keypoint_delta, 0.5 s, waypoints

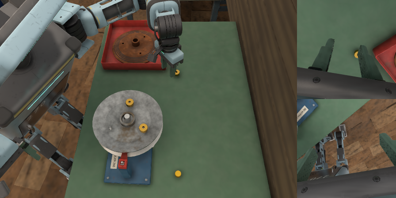R -329 527 143, 0 100 0, -49 0 -87, 110. L 36 710 599, 0 100 0, -55 0 83, 43. Base. Camera 882, -5 84 55, 100 6 0

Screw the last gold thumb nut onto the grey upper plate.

R500500500 L540577599474501442529500560 B500500500
